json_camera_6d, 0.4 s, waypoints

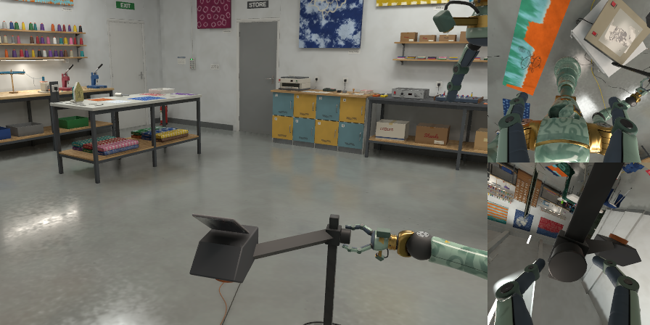R 260 186 1102, -95 -8 29, -27 64 -72, 51, tips 0 -31 96, 0 31 97. L 261 -70 486, 0 97 25, -19 -24 95, 83, tips 0 50 96, 0 -49 97. Camera 1505, 1 -97 -25
{"right": {"position": [0.260, 0.186, 1.102], "rotation": [0.133, 0.765, 0.630, -0.271, 0.639, -0.720], "gripper": 0.051, "thumb": [0.000, -0.031, 0.096], "index": [0.000, 0.031, 0.097]}, "left": {"position": [0.261, -0.070, 0.486], "rotation": [-0.981, 0.043, -0.187, -0.191, -0.242, 0.951], "gripper": 0.083, "thumb": [0.000, 0.050, 0.096], "index": [0.000, -0.049, 0.097]}}

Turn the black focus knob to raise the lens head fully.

{"right": {"position": [0.258, 0.186, 1.103], "rotation": [0.133, 0.765, 0.630, -0.271, 0.639, -0.720], "gripper": 0.051, "thumb": [0.000, -0.031, 0.096], "index": [0.000, 0.030, 0.097]}, "left": {"position": [0.261, -0.070, 0.486], "rotation": [-0.981, 0.044, -0.187, -0.192, -0.242, 0.951], "gripper": 0.083, "thumb": [0.000, 0.050, 0.096], "index": [0.000, -0.049, 0.097]}}
